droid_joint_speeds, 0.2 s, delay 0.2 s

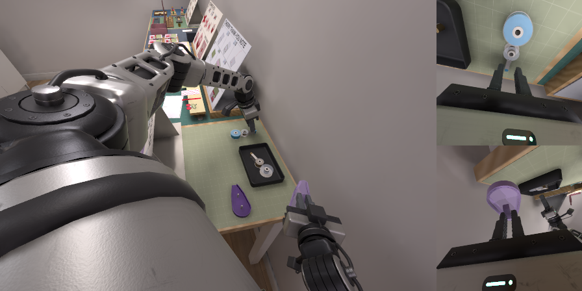R joints 17 12 -65 104 -19 -45 44, 411 112 87, 72 56 -41, -61 79 0, 11. L joints 75 52 -106 52 111 -48 -33, 552 447 40, 27 -13 -96, 42 91 0, 24. Torso joints 470. Base. Head 53 47. Camera 88 64 543, 42 55 -73, 80 -61 0

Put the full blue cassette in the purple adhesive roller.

[0.00, 0.00, 0.00, 0.00, 0.00, 0.00, 0.00, 1.00, -0.04, -0.03, 0.01, -0.02, 0.00, 0.03, 0.01, 0.78, 0.000, 0.000, 0.000, 0.00, 0.00, 0.00]
